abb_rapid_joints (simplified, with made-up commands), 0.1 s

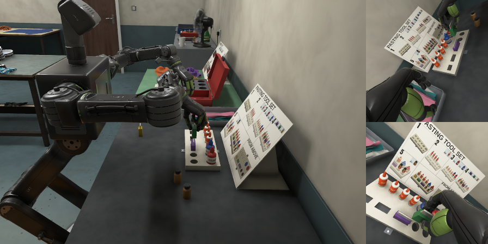R joints 98 20 -94 114 60 -90 97, 450 -3 143, 0 0 -100, 100 -4 0, 14, tips 15 34 124, 24 62 125, 7 63 125, -11 43 56, -22 42 51. L joints 59 83 -46 119 96 -66 -4, 412 310 174, 1 0 -100, -78 63 -1, 43, tips 15 -17 124, 23 -76 126, 7 -76 126, -10 -40 66, -21 -39 60. Torso joints 359. Base. Camera 377 -928 620, 3 90 -44, 100 -2 2
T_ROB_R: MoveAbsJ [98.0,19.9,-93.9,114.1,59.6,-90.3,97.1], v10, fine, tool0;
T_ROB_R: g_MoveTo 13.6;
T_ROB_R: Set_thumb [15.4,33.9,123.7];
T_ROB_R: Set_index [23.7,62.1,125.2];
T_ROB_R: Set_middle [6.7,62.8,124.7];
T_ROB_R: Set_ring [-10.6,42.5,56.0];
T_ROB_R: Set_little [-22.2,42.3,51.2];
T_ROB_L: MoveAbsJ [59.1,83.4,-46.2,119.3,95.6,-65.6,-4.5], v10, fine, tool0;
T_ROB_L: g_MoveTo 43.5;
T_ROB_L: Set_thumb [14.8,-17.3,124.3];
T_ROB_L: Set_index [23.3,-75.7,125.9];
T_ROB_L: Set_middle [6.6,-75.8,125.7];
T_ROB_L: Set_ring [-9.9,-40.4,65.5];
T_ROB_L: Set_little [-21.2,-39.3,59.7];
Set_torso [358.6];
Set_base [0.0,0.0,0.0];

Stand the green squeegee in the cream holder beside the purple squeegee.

T_ROB_R: MoveAbsJ [97.5,11.8,-93.9,108.4,59.3,-91.0,99.4], v400, fine, tool0;
T_ROB_R: g_MoveTo 0.3;
T_ROB_R: Set_thumb [16.2,45.0,119.8];
T_ROB_R: Set_index [22.7,55.7,123.3];
T_ROB_R: Set_middle [6.2,57.9,123.0];
T_ROB_R: Set_ring [-10.8,42.8,55.7];
T_ROB_R: Set_little [-21.8,42.3,51.2];
T_ROB_L: MoveAbsJ [59.4,83.3,-46.0,119.3,95.8,-65.9,-4.4], v20, fine, tool0;
T_ROB_L: g_MoveTo 43.8;
T_ROB_L: Set_thumb [14.9,-16.9,124.3];
T_ROB_L: Set_middle [6.6,-75.9,125.7];
T_ROB_L: Set_ring [-9.9,-40.3,65.6];
T_ROB_L: Set_little [-20.9,-39.4,59.7];
Set_torso [356.8];
Set_base [0.0,0.2,0.0];
